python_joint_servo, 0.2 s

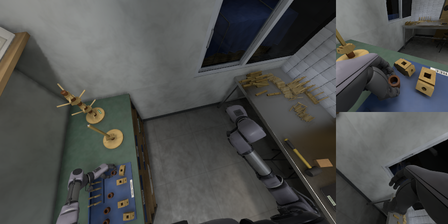R joints -20 40 130 0 -65 20, 418 -435 370, 19 -39 -90, 98 6 18, 43, tips 15 18 124, 23 76 125, 5 76 125, -11 40 66, -27 38 59. L joints -2 32 54 88 -68 -72, 273 395 32, -27 -38 -88, -81 59 0, 28, tips 14 -22 125, 22 -66 126, 5 -65 126, -11 -40 66, -27 -38 59. Torso joints 742. Base. Camera 221 -13 985, 43 -9 -90, -21 -98 0
right.servo_j([-0.347, 0.702, 2.269, 0.005, -1.137, 0.352])
right.gripper.move(0.043)
right.move_thumb(0.015, 0.018, 0.124)
right.move_index(0.023, 0.076, 0.125)
right.move_middle(0.005, 0.076, 0.125)
right.move_ring(-0.011, 0.040, 0.066)
right.move_little(-0.027, 0.038, 0.059)
left.servo_j([-0.027, 0.552, 0.935, 1.540, -1.182, -1.261])
left.gripper.move(0.028)
left.move_thumb(0.014, -0.022, 0.125)
left.move_index(0.022, -0.066, 0.126)
left.move_middle(0.005, -0.065, 0.126)
left.move_ring(-0.011, -0.040, 0.066)
left.move_little(-0.027, -0.038, 0.059)
torso.move(0.742)
base.move(0.000, 0.000, 0.000)

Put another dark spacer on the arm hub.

right.move_ring(-0.011, 0.041, 0.065)
left.servo_j([-0.032, 0.554, 0.943, 1.540, -1.181, -1.255])
left.gripper.move(0.012)
left.move_thumb(0.016, -0.036, 0.122)
left.move_index(0.021, -0.058, 0.124)
left.move_middle(0.005, -0.062, 0.124)
left.move_ring(-0.012, -0.041, 0.065)
left.move_little(-0.027, -0.038, 0.058)
